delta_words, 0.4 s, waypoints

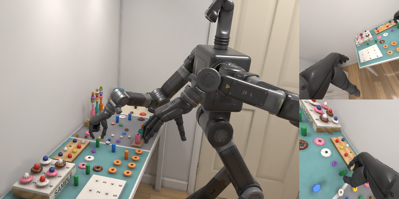R -212 643 1217, 0 100 0, -97 0 -25, 15, tips 15 26 125, 15 68 125, 6 43 74, -10 40 66, -21 39 59. L 75 391 763, 0 100 0, 100 0 8, 96, tips 15 12 123, 21 -106 124, 4 -106 125, -13 -107 122, -28 -104 102. Base. Camera 1503, 2 33 94, 100 -7 0

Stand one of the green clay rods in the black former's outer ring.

R down 18 cw 1 close 1t500500500i500500500m500500500r500500500l500500499 L right 0 tipaway 0 B500500500
